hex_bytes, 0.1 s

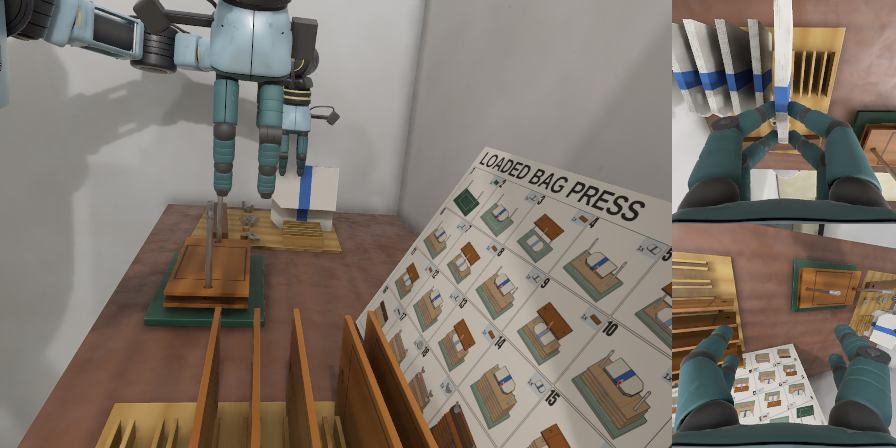R -81 66 479, -7 93 37, -17 -38 91, 106, tips 19 -61 131, 19 61 131, -19 61 131, -19 -62 131. L -77 182 1040, 0 100 7, 11 7 -99, 4, tips 19 8 130, 19 -12 131, -19 -10 130, -19 10 131. Base. Camera 333, 3 27 96, 100 -10 0

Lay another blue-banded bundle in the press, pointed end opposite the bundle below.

7AA8D98538008008000C28008008008008008008008008008008008007D68AF72371C8047FAFFF800800800800800800800800800800800800800800800
